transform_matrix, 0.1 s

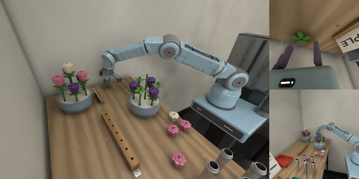R 640 -463 43, 20 -20 -96, 69 72 -1, 63. Base. Camera 870 260 482, -45 -71 -54, -85 52 3
matrix: -0.694 0.693 0.195 0.640 0.663 0.721 -0.200 -0.463 -0.280 -0.010 -0.960 0.043; gripper: 0.063
base: 0.000 0.000 0.000

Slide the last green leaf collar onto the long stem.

matrix: -0.694 0.693 0.195 0.640 0.664 0.721 -0.201 -0.463 -0.280 -0.010 -0.960 0.041
